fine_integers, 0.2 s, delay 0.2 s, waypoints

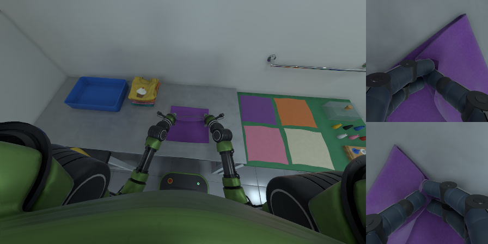R 524 -125 38, 58 0 -81, -62 -64 -44, 0, tips 0 -9 145, 12 4 146, -12 5 146. L 512 117 38, 58 0 -81, 66 -58 48, 0, tips 0 5 145, 12 -1 145, -12 -9 147. Base. Head 5 62. Camera 96 6 784, 47 4 -88, 9 -100 0
52368,-12515,3782,-25116,11695,-8021,0,0,-939,14513,1151,430,14630,-1151,534,14631,51182,11688,3809,24428,12633,7858,0,0,455,14515,1151,-94,14495,-1152,-891,14723,0,0,0,888,10828

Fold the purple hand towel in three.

51331,-12527,3432,-25758,11987,-6908,12,0,663,13745,1152,-784,14030,-1152,-698,14064,50294,11788,3461,25043,12959,6739,0,0,-1134,13689,1151,756,14039,-1151,644,14005,-58,5,0,979,10843
